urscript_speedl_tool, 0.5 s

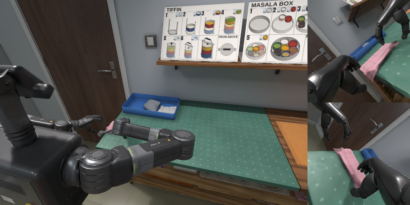R -226 677 719, 7 96 26, -27 -23 93, 60, tips 15 9 124, 21 84 125, 4 84 126, -13 85 122, -28 87 109. L -405 689 791, 39 86 34, -59 52 -62, 55, tips 15 -12 125, 21 -82 126, 4 -81 126, -12 -82 122, -28 -85 109. Base. Camera 1509, -4 55 83, 100 7 0

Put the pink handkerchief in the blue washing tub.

speedl(in_tool([0.044, 0.055, -0.006, 0.22, -0.09, -0.67]), a=5) # right
rq_move(93) # right
set_thumb([0.000, 0.000, 0.000]) # right
set_index([0.000, 0.000, 0.000]) # right
set_middle([0.000, 0.000, 0.000]) # right
set_ring([0.000, 0.000, 0.000]) # right
set_little([0.000, 0.000, 0.000]) # right
speedl(in_tool([-0.038, -0.025, 0.021, 0.09, 0.33, 0.40]), a=5) # left
rq_move(111) # left
set_thumb([0.000, 0.000, 0.000]) # left
set_index([0.000, 0.000, 0.000]) # left
set_middle([0.000, 0.000, 0.000]) # left
set_ring([0.000, 0.000, 0.000]) # left
set_little([0.000, 0.000, 0.000]) # left
set_base([0.000, 0.000, 0.000])
